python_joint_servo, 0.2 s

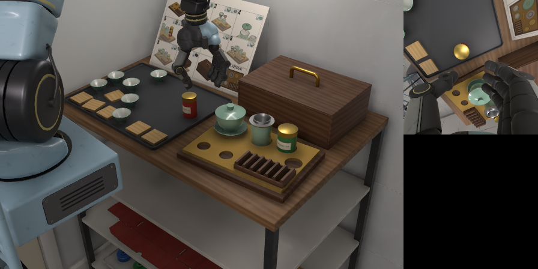R joints -37 43 -21 104 23 35 25, 688 232 149, 4 -1 -100, 92 -39 5, 55, tips 0 -41 176, 30 38 178, 0 38 178, -30 38 178. Torso joints 633. Base. Camera -198 -745 838, 56 62 -56, 73 -68 -3
arm.servo_j([-0.643, 0.756, -0.370, 1.816, 0.397, 0.605, 0.443])
arm.gripper.move(0.055)
arm.move_thumb(0.000, -0.041, 0.176)
arm.move_index(0.030, 0.038, 0.178)
arm.move_middle(0.000, 0.038, 0.178)
arm.move_ring(-0.030, 0.038, 0.178)
torso.move(0.633)
base.move(0.000, 0.000, 0.000)

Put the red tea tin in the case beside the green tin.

arm.servo_j([-0.712, 0.797, -0.390, 1.781, 0.428, 0.614, 0.577])
arm.move_thumb(0.000, -0.040, 0.177)
arm.move_ring(-0.030, 0.039, 0.178)
